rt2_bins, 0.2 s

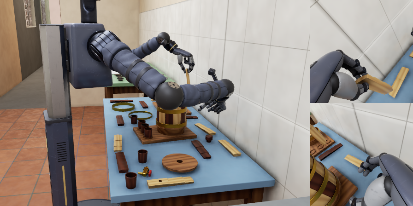R 528 -240 182, -33 65 -68, 94 31 -15, 54, tips 15 12 124, 24 81 125, 7 81 125, -10 40 66, -22 39 60. L 583 29 319, 13 -17 -98, -79 58 -21, 5, tips 15 -37 124, 24 -56 125, 6 -56 126, -10 -43 56, -22 -41 51. Base. Camera -213 -1278 559, 40 87 -27, 91 -41 2

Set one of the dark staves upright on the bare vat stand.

0 121 122 113 105 120 111 112 128 128 128 128 128 128 128 128 128 128 128 128 128 128 128 146 167 127 131 135 142 255 128 128 128 128 128 128 128 128 128 128 128 128 128 128 128 128 128 128
